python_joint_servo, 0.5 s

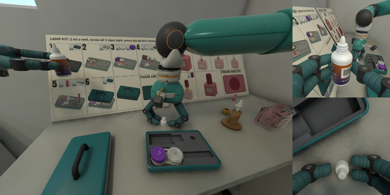R joints 75 53 -67 112 73 -87 21, 421 -139 0, -1 0 -100, 60 80 0, 26, tips 0 -22 130, 12 21 131, -12 21 131. L joints 107 75 -120 95 -150 -54 -42, 501 131 184, 6 -98 -18, -100 -6 -1, 26, tips 0 22 145, 12 -21 146, -12 -21 146. Torso joints 445. Base. Head -14 26. Camera 194 -23 217, 87 -22 -44, -25 -97 0
right.servo_j([1.317, 0.932, -1.164, 1.960, 1.277, -1.510, 0.365])
right.gripper.move(0.026)
right.move_thumb(0.000, -0.022, 0.130)
right.move_index(0.012, 0.021, 0.131)
right.move_middle(-0.012, 0.021, 0.131)
left.servo_j([1.865, 1.301, -2.087, 1.658, -2.611, -0.947, -0.734])
left.gripper.move(0.026)
left.move_thumb(0.000, 0.022, 0.145)
left.move_index(0.012, -0.021, 0.146)
left.move_middle(-0.012, -0.021, 0.146)
torso.move(0.445)
base.move(0.000, 0.000, 0.000)
head.move(-0.249, 0.450)

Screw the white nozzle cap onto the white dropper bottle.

right.servo_j([1.318, 0.933, -1.164, 1.962, 1.278, -1.511, 0.358])
right.gripper.move(0.016)
right.move_thumb(0.000, -0.016, 0.130)
right.move_index(0.012, 0.016, 0.131)
right.move_middle(-0.012, 0.016, 0.131)
left.gripper.move(0.011)
left.move_thumb(0.000, 0.009, 0.141)
left.move_index(0.012, -0.013, 0.144)
left.move_middle(-0.012, -0.010, 0.143)
head.move(-0.249, 0.448)
